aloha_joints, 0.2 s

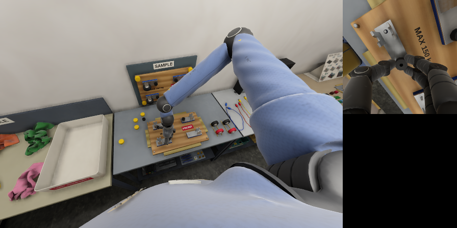R joints 92 23 -128 125 -58 -19 -147, 506 -83 72, 1 -1 -100, 89 -46 2, 17, tips 0 -20 176, 15 19 178, -15 20 178. Torso joints 859. Camera 131 -21 867, 60 -13 -79, -22 -98 0
[1.605, 0.393, -2.235, 2.173, -1.014, -0.340, -2.558, 0.11, 0.000, -0.020, 0.176, 0.015, 0.019, 0.178, -0.015, 0.020, 0.178, 0.859]

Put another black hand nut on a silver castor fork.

[1.595, 0.391, -2.238, 2.167, -1.011, -0.348, -2.561, 0.01, 0.000, -0.011, 0.172, 0.015, 0.013, 0.175, -0.015, 0.013, 0.175, 0.859]
